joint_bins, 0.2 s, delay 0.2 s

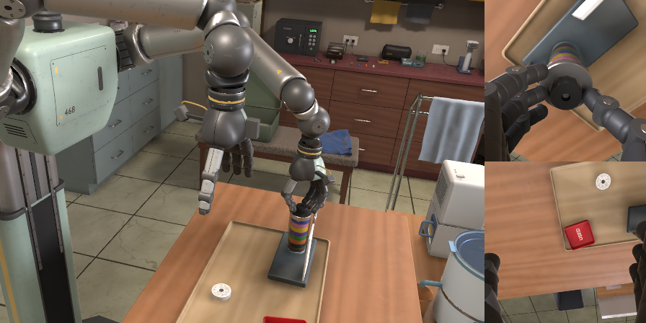R joints 137 21 -132 83 -75 46 52, 587 -202 383, 0 0 -100, 0 100 0, 126, tips 0 -75 145, 23 74 147, 0 74 147, -23 74 147. L joints 110 8 -137 63 -57 37 -167, 674 148 166, 0 -1 -100, -70 -71 0, 34, tips 0 26 145, 23 -25 147, 0 -25 146, -23 -24 147. Torso joints 816. Base. Camera 830 -825 760, -29 85 -44, 94 35 6

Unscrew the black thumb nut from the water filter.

128 128 128 128 128 128 128 255 128 128 128 128 128 128 128 128 128 128 128 128 123 131 140 124 115 121 171 55 128 126 127 128 127 128 128 127 128 128 128 128 128 128 128 128
